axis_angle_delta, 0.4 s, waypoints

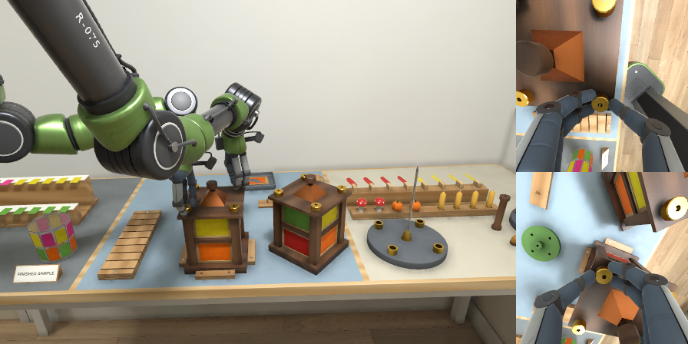R 588 -15 193, -2 -5 -100, -39 -92 5, 18, tips 0 -17 145, 12 17 146, -12 18 146. L 421 -2 191, 4 4 -100, -81 -59 -5, 17, tips 0 17 145, 12 -17 146, -12 -17 147. Base. Camera -33 -633 624, 69 60 -42, 64 -77 -4

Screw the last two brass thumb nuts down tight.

right position: -0.3 0.1 0.3; rotation: 0.02 0.00 1.00 48.1; gripper: 2.5; thumb: 0.0 -0.3 0.0; index: 0.0 0.3 0.0; middle: 0.0 0.3 0.0
left position: 0.0 -0.2 0.3; rotation: -0.01 0.00 1.00 48.0; gripper: 2.4; thumb: 0.0 0.3 0.0; index: 0.0 -0.3 0.0; middle: 0.0 -0.3 0.0
base: 0.0 0.0 0.0
